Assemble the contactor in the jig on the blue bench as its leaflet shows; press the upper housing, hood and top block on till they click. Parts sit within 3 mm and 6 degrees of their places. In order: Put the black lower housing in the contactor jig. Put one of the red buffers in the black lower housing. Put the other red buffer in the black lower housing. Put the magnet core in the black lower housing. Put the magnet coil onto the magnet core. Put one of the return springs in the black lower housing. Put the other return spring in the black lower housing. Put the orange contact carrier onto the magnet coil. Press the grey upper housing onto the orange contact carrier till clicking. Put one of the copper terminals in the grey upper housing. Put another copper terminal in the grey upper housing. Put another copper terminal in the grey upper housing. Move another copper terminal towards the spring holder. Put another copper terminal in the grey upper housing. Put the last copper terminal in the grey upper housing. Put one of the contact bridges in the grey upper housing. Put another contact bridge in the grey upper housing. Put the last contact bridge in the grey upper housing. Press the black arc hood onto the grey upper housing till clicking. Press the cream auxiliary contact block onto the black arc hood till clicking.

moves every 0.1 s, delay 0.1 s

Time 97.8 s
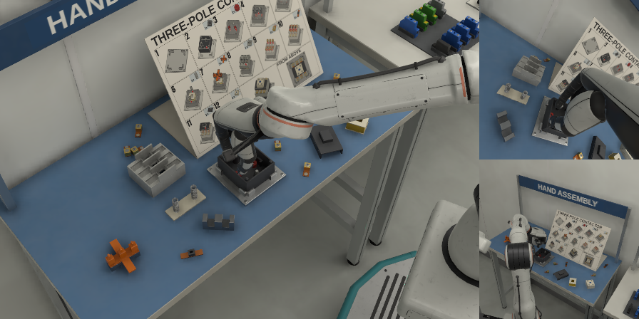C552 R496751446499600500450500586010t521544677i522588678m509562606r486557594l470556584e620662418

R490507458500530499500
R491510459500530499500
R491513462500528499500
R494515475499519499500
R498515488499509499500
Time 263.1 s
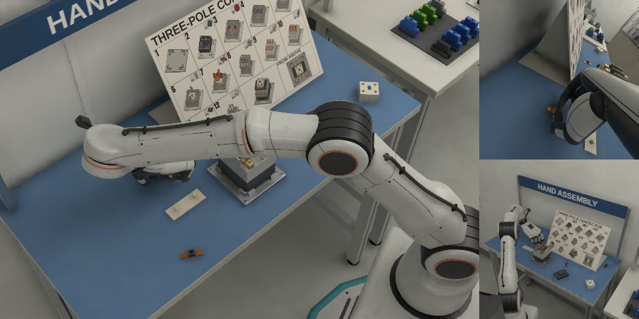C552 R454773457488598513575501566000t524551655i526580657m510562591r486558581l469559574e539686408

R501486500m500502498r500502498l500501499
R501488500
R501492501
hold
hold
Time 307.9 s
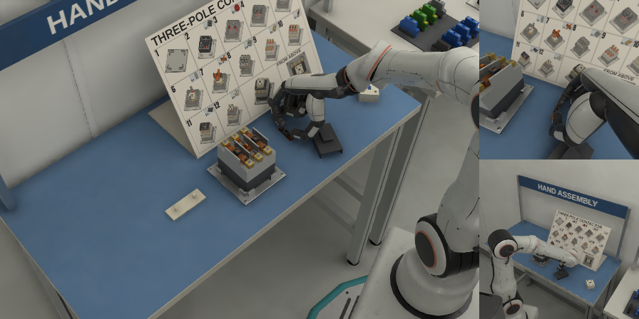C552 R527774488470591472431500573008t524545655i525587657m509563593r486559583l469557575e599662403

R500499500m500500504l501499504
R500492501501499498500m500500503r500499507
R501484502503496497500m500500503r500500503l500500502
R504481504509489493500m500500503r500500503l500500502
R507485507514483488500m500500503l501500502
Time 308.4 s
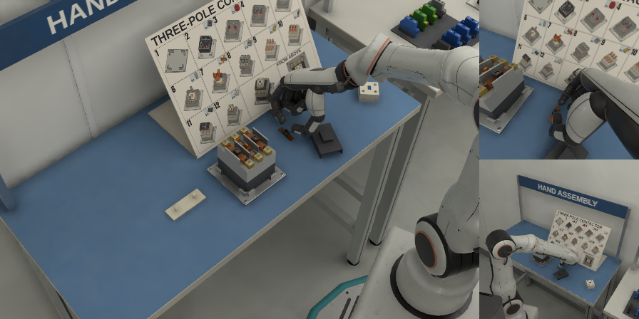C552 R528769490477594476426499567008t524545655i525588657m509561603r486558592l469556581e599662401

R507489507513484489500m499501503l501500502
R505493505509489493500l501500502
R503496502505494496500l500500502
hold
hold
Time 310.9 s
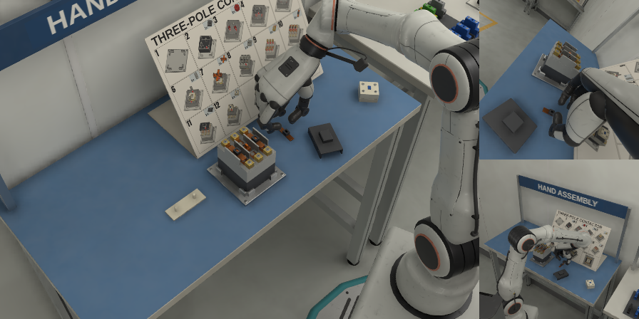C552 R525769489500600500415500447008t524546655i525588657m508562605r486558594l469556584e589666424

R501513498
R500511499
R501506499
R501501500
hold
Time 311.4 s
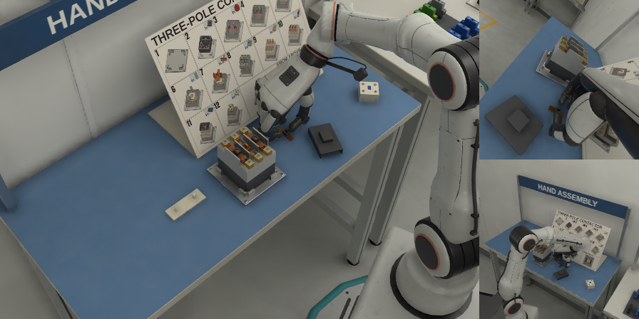C552 R525775488500600500415500447008t524546655i525588657m508562605r486558594l469556584e588666425

hold
Rt500503500i501497500
Rt500505500i501495500
Ri501495500
Rt500504500i500494500
Ri500495500
Rt500503500i500494500
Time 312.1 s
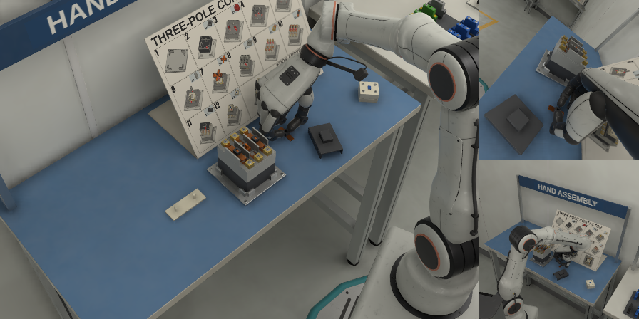C552 R525775488500600500415500447000t525551655i526582657m508562606r486558594l469556584e588666425

Rt500503500i501494500
Rt500500499i500498498
Rt500502498i500496497m500500497r500500498l501500498
Ri500497497m501500495r500500496l501500496
Rt501505498i501496498
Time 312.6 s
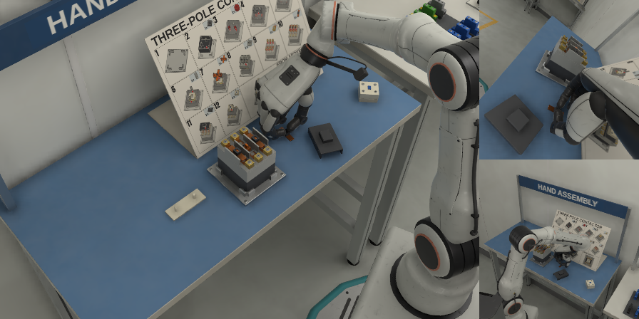C552 R525775488500600500415500447000t524551654i526579657m509562604r486558593l470556583e588666425

Ri501495498m500500495r500500496l500500496
Rt501506498m500500495r500500496l500501497
Ri501494498r500500496l500501497
Rt501507497i501494497m500500496r500501496l501501497
Rt501508497i501493497m500500496r499501496l501501497
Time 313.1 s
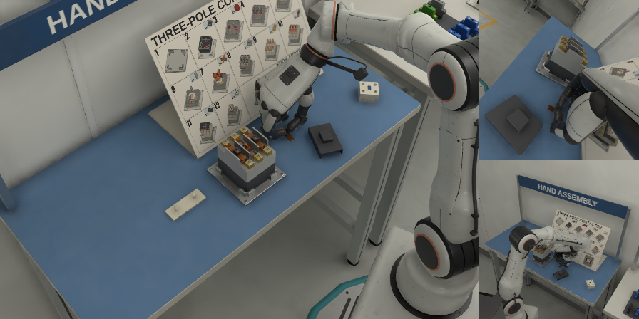C552 R525774488500600500415500447000t525551655i526579657m509562597r486557586l470557577e588666425

hold
R500498499m500501496r499501497l500501497
R500493499
R500488499t501508496i501492496m500501497r500501497l500501498
R501486500500501500500
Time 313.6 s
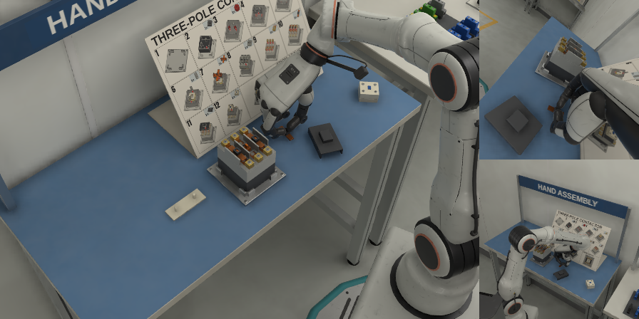C552 R525773488500600501416500446000t524552655i526579657m509563591r486559582l469558573e589666424

R501487500m500501499r500502498l500501499
R500492500
hold
R500500499
hold
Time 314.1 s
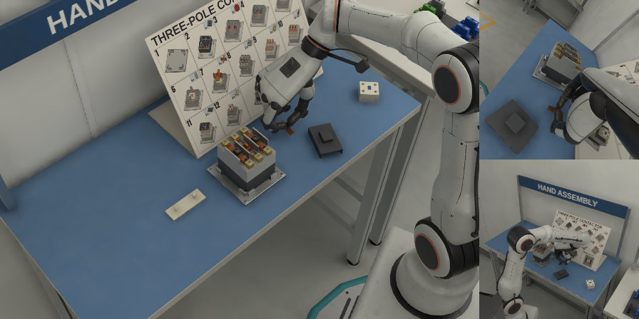C552 R525769488500600500415500447000t524552655i526579657m509564589r486560580l469559572e590665423

hold
hold
R501491500
R501482500
R500469499
R498459497
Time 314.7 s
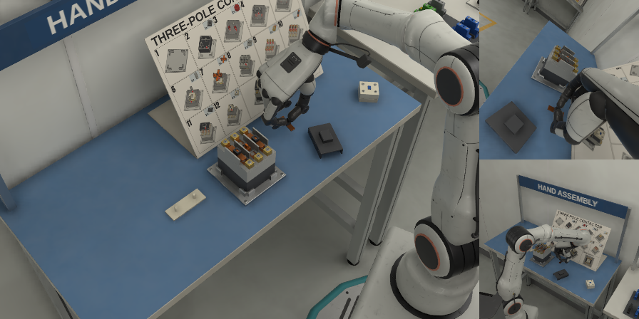C552 R525763488500600500415500447000t524552655i526579657m509564589r486560580l469559572e590665421

R493453491500499499500
R485455482500498499500
R476466471499497498500
R469479462499497497500
R464491458499496498500
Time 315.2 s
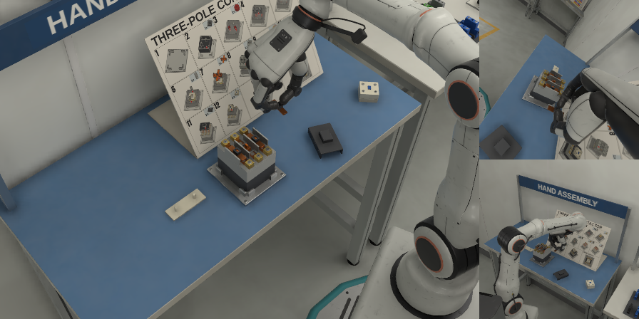C552 R515741476503600501417503444000t524552655i526579657m509564589r486560580l469559572e592663412

R465498458499496499500
R470505463499497499500
R477510471499498499500
R487513484
R496514495
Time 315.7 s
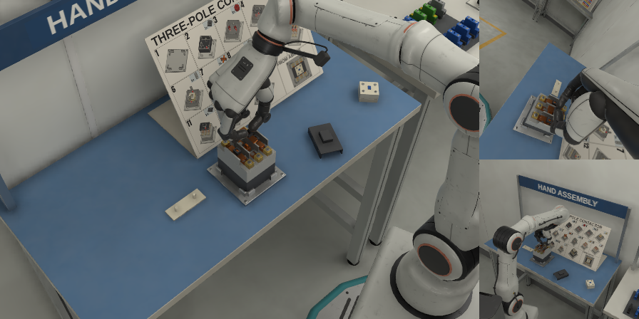C552 R501744459507600501420506440000t524552655i526579657m509564589r486560580l469559572e591663409

R501510500
hold
hold
hold
R501500500500499501500
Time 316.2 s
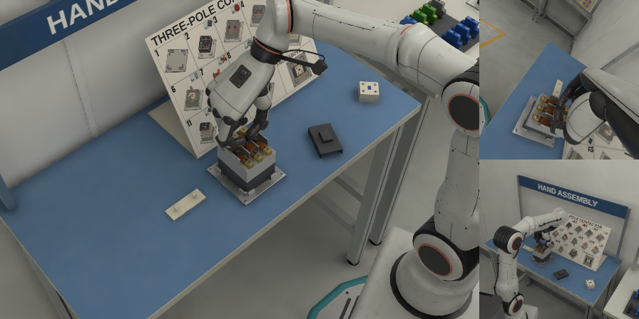C552 R501747459505600500420504440000t524552655i526579657m509564589r486560580l469559572e590663409

hold
R501501500
R501502501
hold
R500500500
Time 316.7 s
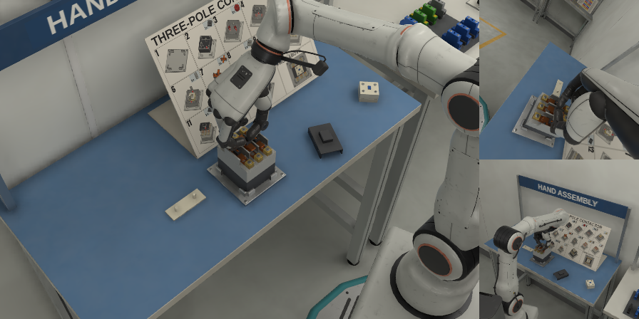C552 R501748459505600500421504439000t524552655i526579657m509564589r486560580l469559572e590663410

R499500499
hold
R501500499
hold
R502500499
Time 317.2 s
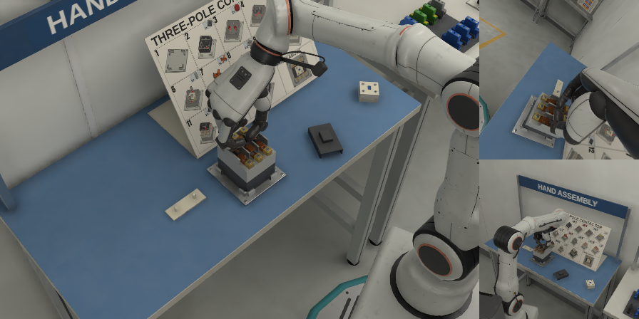C552 R501748459505600500421504439000t524552655i526579657m509564589r486560580l469559572e590663410

hold
R501500501
R500501501
hold
hold
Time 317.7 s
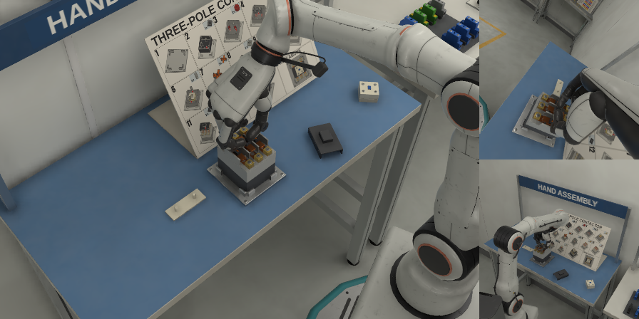C552 R501749459505600500421504439000t524552655i526579657m509564589r486560580l469559572e590663410

R500501499
R500502500
hold
R501500500
hold
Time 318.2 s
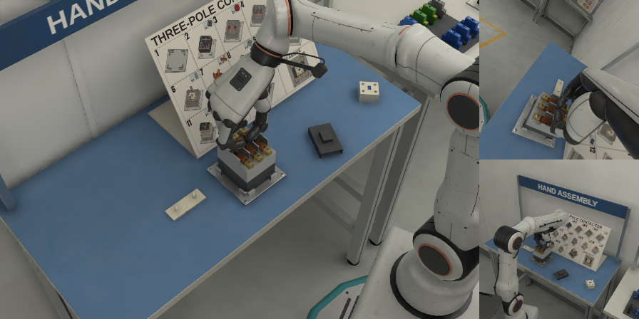C552 R501749459505600500421504439000t524552655i526579657m509564589r486560580l469559572e590663410

hold
Rt501504498i501496498
Rt501500500i500499500
Rt500499500i500501500
Rt500498500i500502500
Rt500497500i500503500
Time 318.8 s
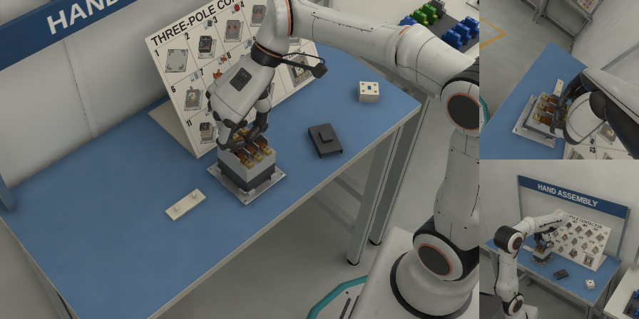C552 R501749459505600500421504439000t525551655i526579657m509564589r486560580l469559572e590663410

Rt499496500i499504500
Rt500496500i499509500m500499506r500500504l501498504
Rt500498500i499509500m500499508r500498505l500498504
Ri499507500m500500508r500496506l501497508
Ri499502500m499500508r500498508l500499505
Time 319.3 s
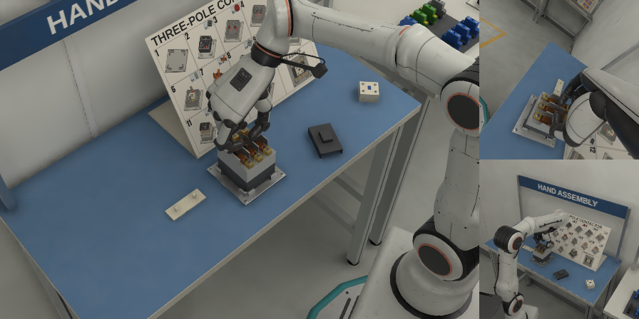C552 R501749459505600500421504439007t524546655i525587657m509563594r486560583l469558575e590663410

R500497500i500498500m499499507r500500506l501500505
R499491502500500501500m500500503r500500506l501500502
R498488504501500503500i500497500m500500503r500500503l501500502
R497489506501500504500i500498500m500500503r500500503l500500502
R498492505500500503500m500500503r500500502l500500502
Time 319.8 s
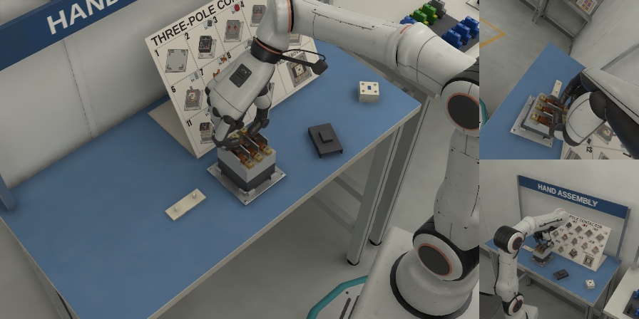C552 R500747460503600500421503439008t524546655i525588657m509562602r486557592l470556582e590663410

R499497503500500502500l500499502
Rm500500501
Rl501499501
R501499500
hold
R502499500t500497500i500502500
R508496503500502500500t499492500i499508500
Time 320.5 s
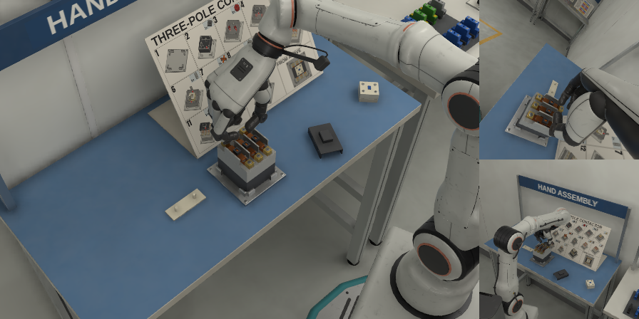C552 R499745462499600501421500439007t524547655i525587657m509562606r486557594l470555585e591663410

R517494506500504500500t500492500
R532494513500507500500
R546496519500510500500
R555499522500511500500
R559500524500512499500
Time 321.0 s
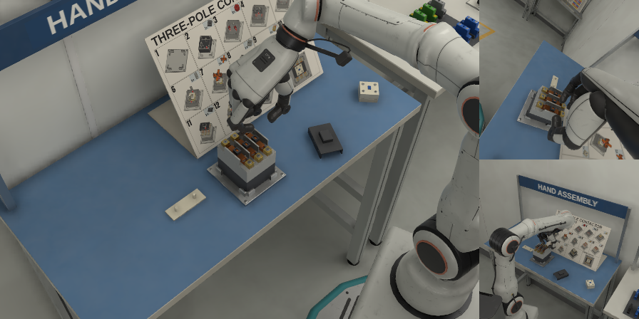C552 R515743468499600501414499450019t524538655i524595657m509562606r486557594l470555585e598662402

R559503524500513498500
R556507524500512498500
R546518520500510498500
R535528514500507498500
R521537508500504497500
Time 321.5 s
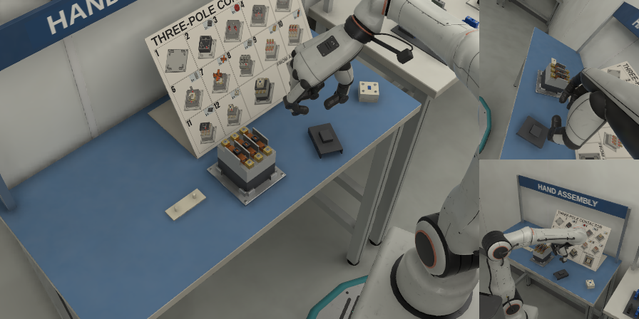C552 R544748480498600500405498470019t524538655i524595657m509562606r486557594l470555585e600662398

R510541504
R503535501
R501523500
R500511500501500500500
hold
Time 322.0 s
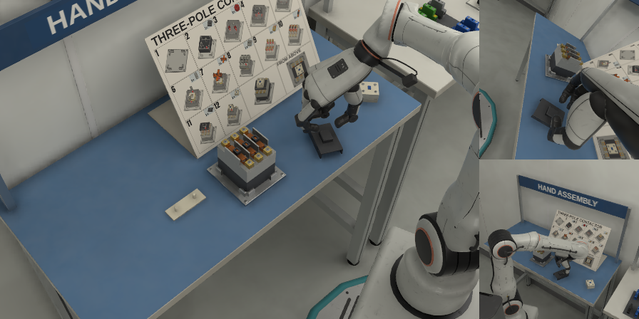C552 R548764482500600500404500472019t524538655i524595657m509562606r486557594l470555585e599662403

R500500500
hold
R500501499
R500505499
R499510499
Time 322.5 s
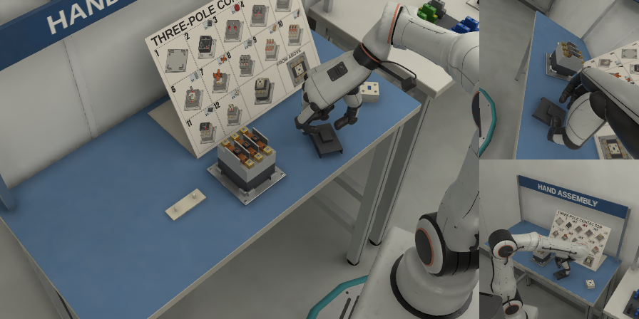C552 R548766482500600501404500472019t524538655i524595657m509562606r486557594l470555585e599662403

R499512499
R500512499
hold
R500502500
hold
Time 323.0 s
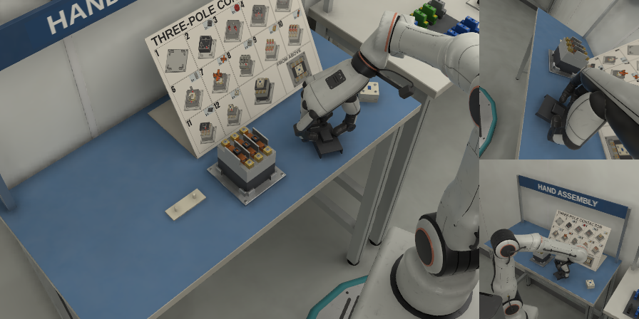C552 R548771482500600500404500472019t524538655i524595657m509562606r486557594l470555585e598662406

hold
Rt500507500i500496500
Rt500509500i501494500
hold
Rt500502499i501494499
Ri500494499
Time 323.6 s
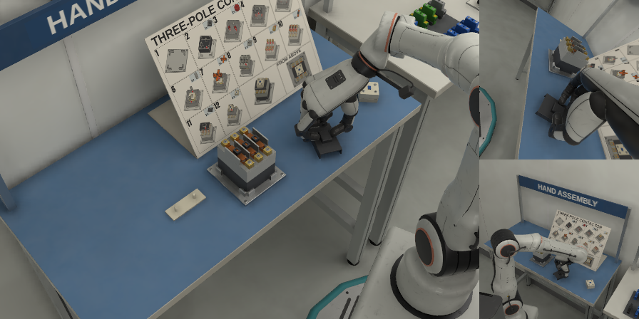C552 R548771482500600501404500472009t524546655i525590657m509562606r486557594l470555585e598662406

Ri500494500
Rt500497500i500499500
Rt501502499i501497498m500500498r500500498l500500499
Rt501507497i501494496m500499495r500500496l500500496
Rt501512496i502489495r500500496l501501496
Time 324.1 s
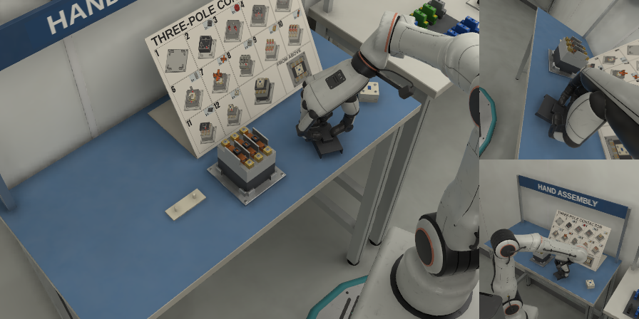C552 R548771482500600501404500472008t525544654i526585656m509562605r486557593l470555584e599662406

Rt500509497i501492497m500500495r500500496l501501496
R500499500t501509497i502491497m500500495r500500496l501501496
R500497500t501510496i502490496r500500496
R500493500t501511496i502489495m500500496r500501496l500501497
R500488499t501512496m500500496r500501496l500501497
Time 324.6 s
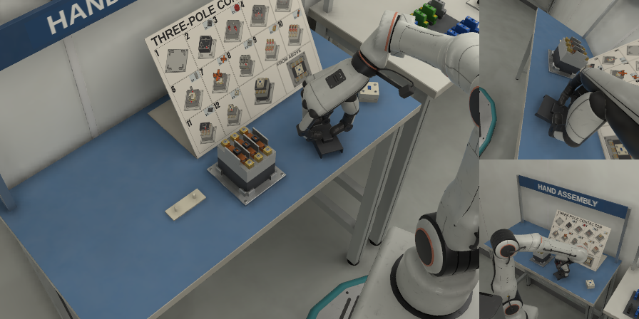C552 R548770482500600501404500472006t525545655i526584657m509561596r486557586l470557577e599662405

R500487499
R501488499t501512495m500501496r499501496l500501497
R501493500
R500497500
Ri502489495m500502498r500502498l500501498
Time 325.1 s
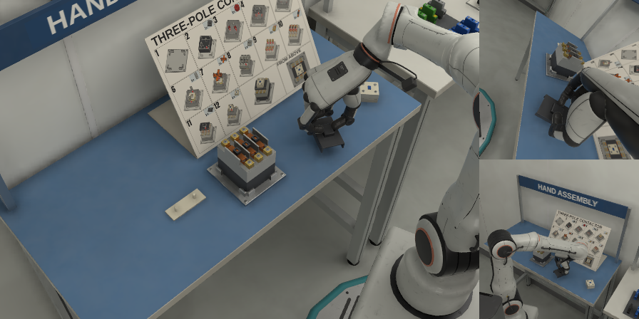C552 R548765482500600501404500472007t525545655i526584657m509562591r486558581l469558574e599662403

hold
R500498500
R500491500r499502499
R500481500
R499466499500501500500
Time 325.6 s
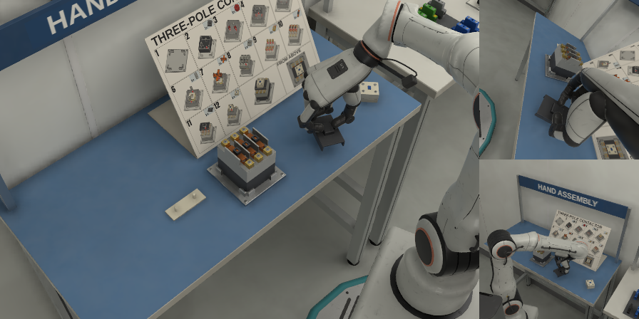C552 R548762482500600501404500472007t525546655i526584657m509564589r486561580l469559572e599662402

R496454497500503500500
R486450493499510499500
R474455488499518499500
R467471484499523500500
R465485482499525501500
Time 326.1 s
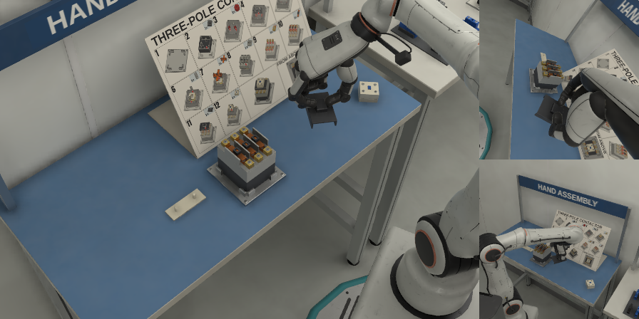C552 R540739478501600500400501491007t525546655i526584657m509564589r485561579l469559572e602662391

R465493482499525501500
R468497483500523501500
R470499485500522501500
R472500486500521502500
R474500487501519502500
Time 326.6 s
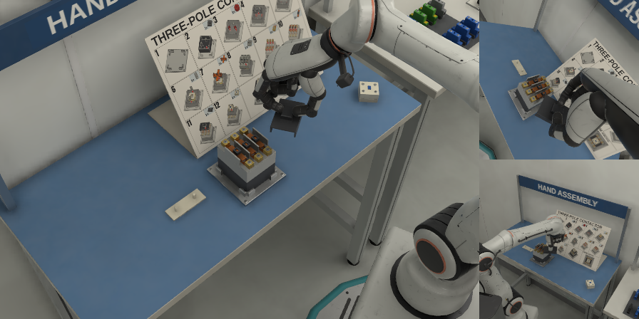C552 R522737469501600497406502535007t524546655i526584657m509564589r485561579l469559572e612665380

R475500487501518502500
R475500487500518502500
R475502487500517501500
R475503488500517501500
R476505489500516501500
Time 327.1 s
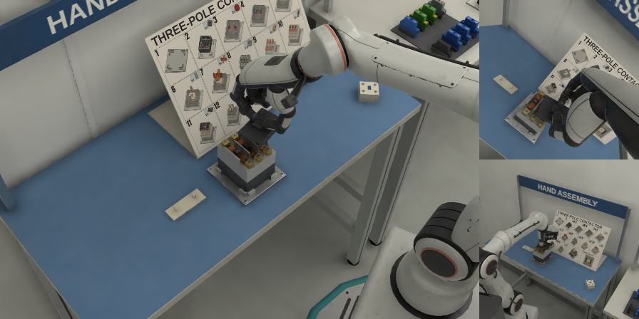C552 R508737462498600497424501565007t524546655i526584657m509564589r485561579l469559572e619665383

R484509492500511501500
R493513496
R499510499500501501500
hold
hold
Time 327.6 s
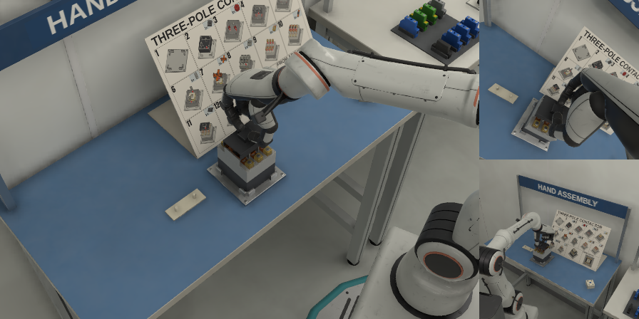C552 R502742459497600497433500574007t524546655i526584657m509564589r485561579l469559572e618664388

hold
R501502501500501501500
R502505502499501502500
R502507502
R501507501
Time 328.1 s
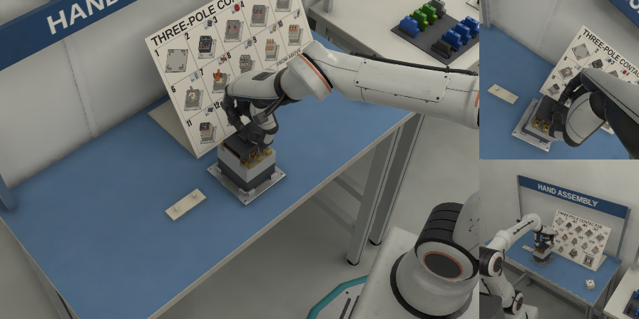C552 R503743459495600496434500575007t524546655i526584657m509564589r485561579l469559572e619664388

R500506501
R501503501
R501501501
R500500500
R499501500
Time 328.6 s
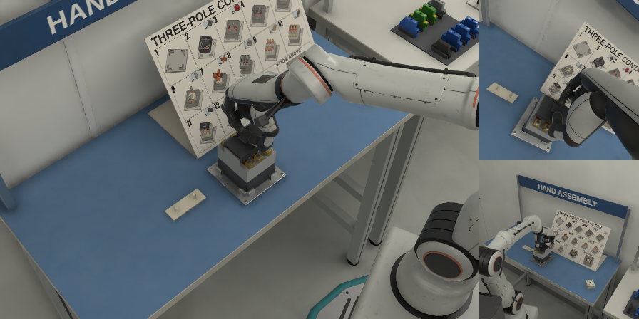C552 R503746460495600496434500575007t525545655i526584657m509564589r485561579l469559572e618664388

hold
R500500499
R501500499
hold
R501500501
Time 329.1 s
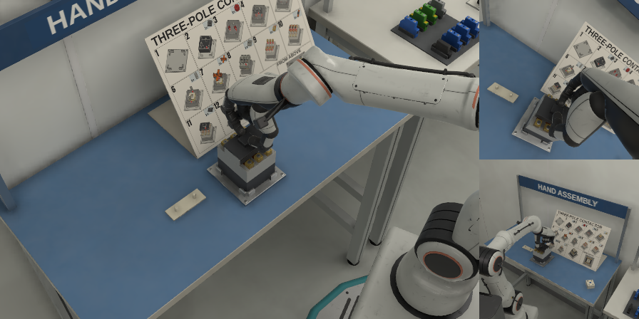C552 R502746459495600496434500575007t525546655i526584657m509564589r485561579l469559572e618664388

R501501501t501513494
hold
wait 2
R500501500
hold
hold
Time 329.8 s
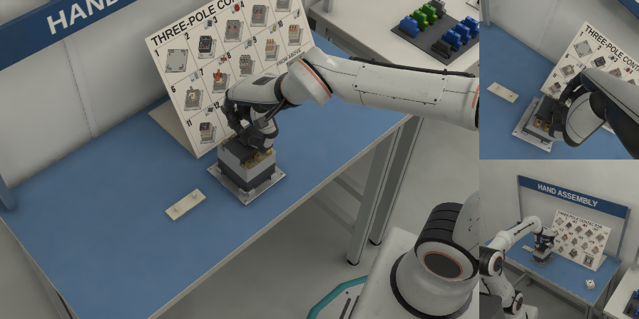C552 R502746460495600496434500575007t525546655i526584657m509564589r485561579l469559572e618664388

hold
R501503500
R501505500
R501508500
R501510500
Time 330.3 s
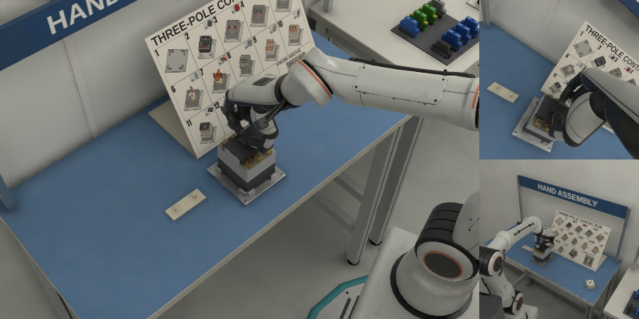C552 R502747460494600496434499575007t525545655i526584657m509564589r485561579l469559572e618664388

R501512500
R501514500
Rt501513496
R501512500
R501507500
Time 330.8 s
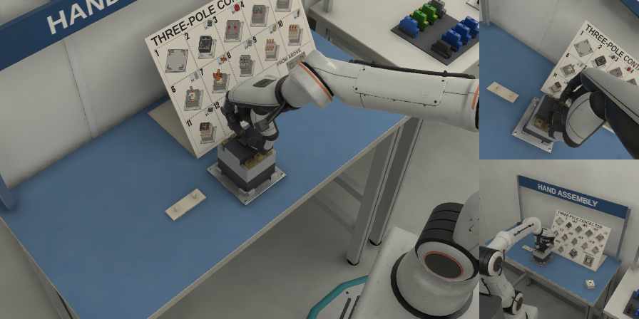C552 R502748460494600496434499575008t525545654i526584656m509564589r485561579l469559572e618664388

R501501500
R501497500
R501494500
R500494501
R500495501
